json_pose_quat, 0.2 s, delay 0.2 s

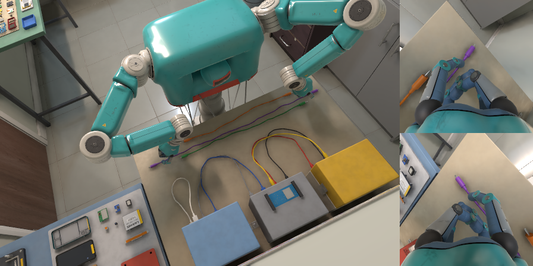R 293 -321 41, 3 -57 -82, -3 82 -57, 0, tips 0 24 80, 13 0 123, 0 -5 97, -13 0 123. L 263 372 39, -2 58 -81, -4 81 58, 0, tips 0 -24 79, 14 0 123, 0 5 97, -13 0 123. Base. Camera 758 -199 1021, -46 6 -89, 36 92 -13
{"right": {"position": [0.293, -0.321, 0.041], "rotation": [0.008, -0.019, 0.954, -0.299], "gripper": 0.000, "thumb": [0.000, 0.024, 0.080], "index": [0.013, 0.000, 0.123], "middle": [0.000, -0.005, 0.097], "ring": [-0.013, 0.000, 0.123]}, "left": {"position": [0.263, 0.372, 0.039], "rotation": [0.005, 0.021, -0.952, -0.304], "gripper": 0.000, "thumb": [0.000, -0.024, 0.079], "index": [0.014, 0.000, 0.123], "middle": [0.000, 0.005, 0.097], "ring": [-0.013, 0.000, 0.123]}, "base": [0.000, 0.000, 0.000]}

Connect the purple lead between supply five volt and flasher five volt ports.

{"right": {"position": [0.291, -0.355, 0.033], "rotation": [0.009, -0.019, 0.954, -0.299], "thumb": [0.000, 0.024, 0.085], "middle": [0.000, -0.012, 0.085]}, "left": {"position": [0.259, 0.401, 0.030], "rotation": [0.023, 0.085, -0.949, -0.302], "thumb": [0.000, -0.024, 0.085], "middle": [0.000, 0.012, 0.085], "ring": [-0.013, 0.000, 0.124]}}
